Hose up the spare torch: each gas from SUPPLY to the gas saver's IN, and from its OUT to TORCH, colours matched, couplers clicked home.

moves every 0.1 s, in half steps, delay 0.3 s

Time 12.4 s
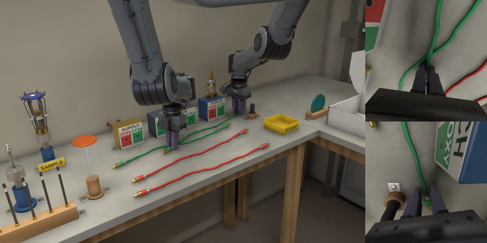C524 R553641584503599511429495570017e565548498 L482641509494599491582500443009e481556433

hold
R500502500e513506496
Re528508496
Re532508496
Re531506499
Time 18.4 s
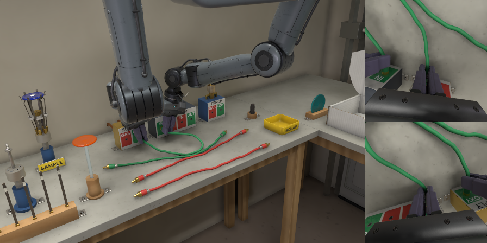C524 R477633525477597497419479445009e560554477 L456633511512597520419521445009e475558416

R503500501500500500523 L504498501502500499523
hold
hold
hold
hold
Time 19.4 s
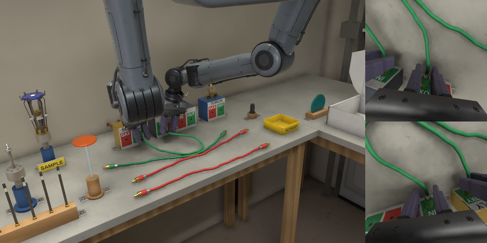C524 R477633525477597497419479445032e560554477 L457632511512597520419521445031e475558417

R504484501500504500500 L501484496500496500500
R511458503502508499500 L501458489498490501500
R532452503501520497500 L503450476497476503500
R561464506502536493500 L505462461497458505500
R577478505502548493500 L509480449495450504500
R579490505502550493500 L511492446493446504500
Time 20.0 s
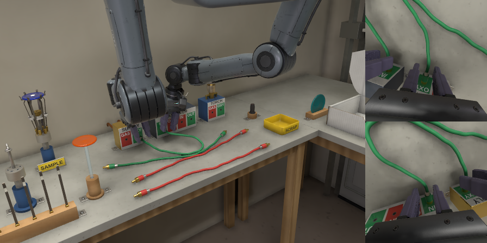C524 R478628526477597498418480447032e561555475 L457628510511597520421521442032e477558415

R578498509502550493500 L507496450493446504500
R579500511502550493500 L507500448495446504500
R582502508500548492500 L511502446494446502500
R581504506500548492500 L510504445492448502500
R578504507500550494500 L509504447492446502500
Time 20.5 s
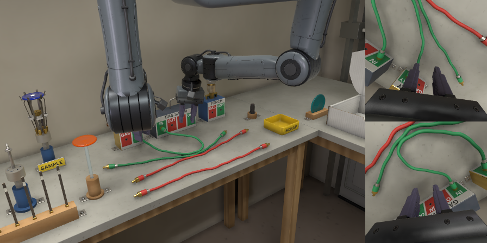C524 R498622528484598509402485486032e576558467 L459622497498598517455514412032e472556398

R578506507498550494500 L509504447492446500500
R580508507498548492500 L511506446491446499500
R581508506498548492500 L512508446493448498500
R579512505496550493500 L512512446493448498500
R578518503496550493500 L512518446493446498500
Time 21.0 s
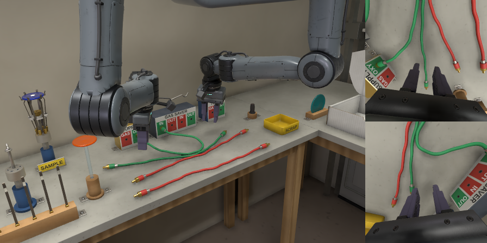C524 R520623530496599512406492533032e589558463 L461623482490599507506508400032e460554390

R570520503496542495500 L510520453493454498500
R553516502497530497500 L510516465495466497500
R530510501497518499500 L504510480497480499500
R511504501499508498500 L500504492498492501500
hold
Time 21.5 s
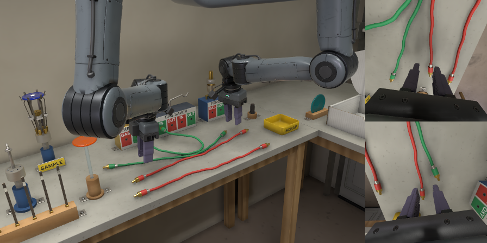C524 R542627531507599508431499572032e595557459 L465627467491600496553501415032e461552385

hold
hold
R498518501500500500493 L501518502500500500493
R496536501 L499536503502498499500
R497546499 L501546502502496499500e547502504
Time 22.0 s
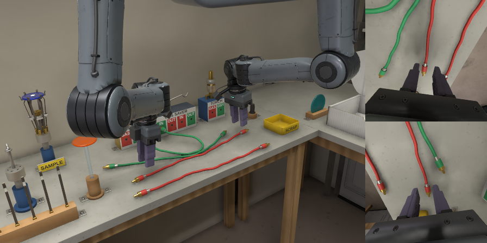C524 R546628531508599507437500578032e596557458 L465628464492599493561499421032e462552385

R497548499 L500548500500496500500
R496538499500502500500 L496540499
R498524501500502500475 L498528501500498500475
R500512500
L502504499
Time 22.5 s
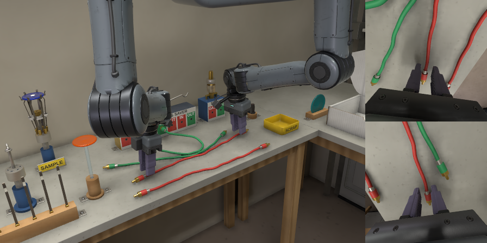C524 R545638531509599506437500578025e591558458 L465638465493599493563499422025e472553386

hold
R499498498500498500500 L502498499500502500500
R496474499500494500500 L501472502500508500500
R487446500500488500500 L496442508500516500500
R472436496500472500500 L491432519500532500500
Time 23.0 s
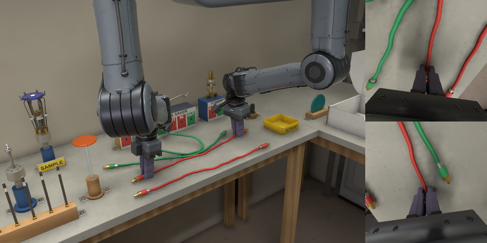C524 R545641531508599506438500578009e590558458 L465641465492600494563500423009e474553387

R462438491500456500500 L491440524500548500500
R457452490500450500500 L491456526500556500500
R457466488498450501500 L493468525500556500500
R455476489498450501500 L492476528500556500500
R455480489500448500500 L492482528500556500500
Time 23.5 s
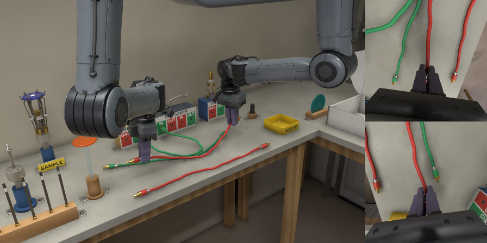C524 R538627530507599509419500559009e595557460 L463626469490599497537500407009e461552386

R453486490500448500500 L492488528499556498500
R453492490500450500500 L491492530499556498500
R449500491498450501500 L489498533502554499500
R446508494498448501500 L488506535503554501500
R442514495501450502500 L487514538500556500500
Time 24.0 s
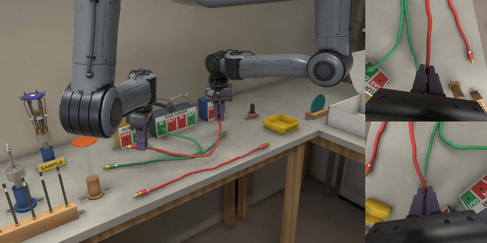C524 R525621526502599510401501513009e595558464 L461621477491600502483500401009e458552387

R441522498501450502500 L481520541500556500500
R438530511500450500500 L478528551502556499500
R436534524500452500500e450496547 L472534557502552499500
R450528534499466503500e454492546 L469530556500538500500
R469522535499480503500e465492534 L474524544500524500500
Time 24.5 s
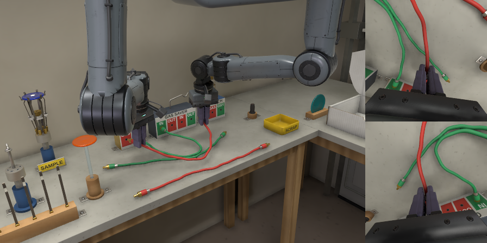C524 R510625525497599510407500464009e587558468 L457625487493599507435501424009e464555393

R485514519e481496519 L486514523
Re495500506 L497504503500502500500
L499500498
hold
hold
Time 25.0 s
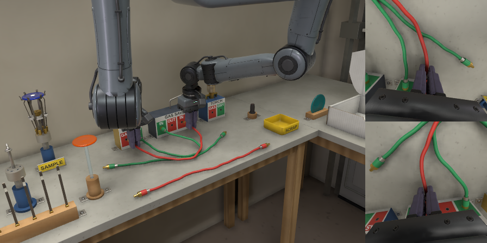C524 R500631532494599508417500444009e576557478 L451631499495599509417501444009e465558406

hold
R496506508501500497500 L495506506501500502500
R492510515 L490510514
R491506518500498500500 L488506516
R490500516 L492502513
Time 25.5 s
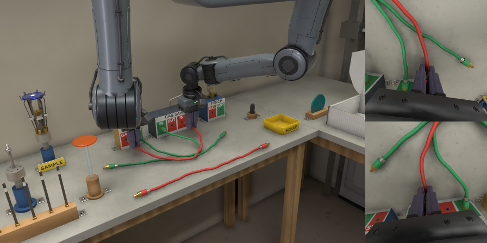C524 R500631532494599508417500444009e576557478 L451631498495599509417501444009e465558406

R490498514501500502500 L490500516
R485496519503500501500 L484496522503500501500
R480492529506500505500 L479492527506500505500
R471486541508502506500 L470488539508498506500
R465482549509502510500 L465482549512498505500e476498518
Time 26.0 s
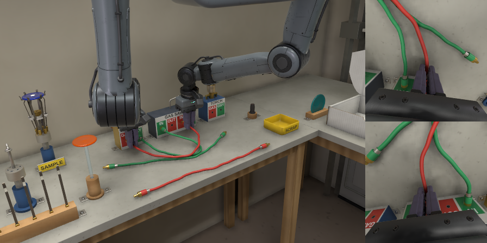C524 R497633536494599509417500444009e572556482 L448633502494599509417500444009e464558410

R456476560512502511500 L458478559514498506500e474498518
R456472560512502511500 L458476559513498507500e482498516
R455470564 L457474564515496508500
R453470565 L455472564
R456472562 L458474559
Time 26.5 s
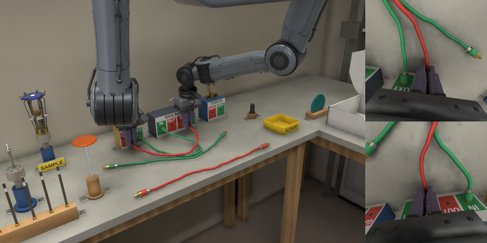C524 R496633538494599510417500444009e569554485 L446633504493599511417500444009e461558414

R467480544511500507500 L469480543510500505500
R482488524506500505500 L484488524503500501500
R496496508500500500500 L497496505497500499500
R506502494497500497500 L508502491497502499500
R508504491 L509502489497502499500
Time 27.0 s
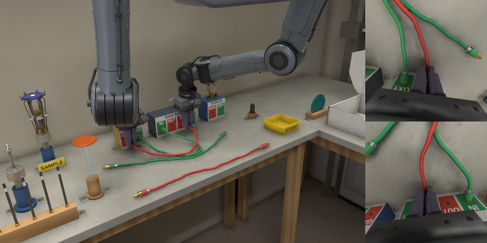C524 R496633538494599510417501444009e569554485 L446633504494599510417500444009e461558414

R508504491 L509502489
hold
hold
R505502494 L506502494500500500500
R502500499500500500523 L503500497500500500523
R502500499 L501500497
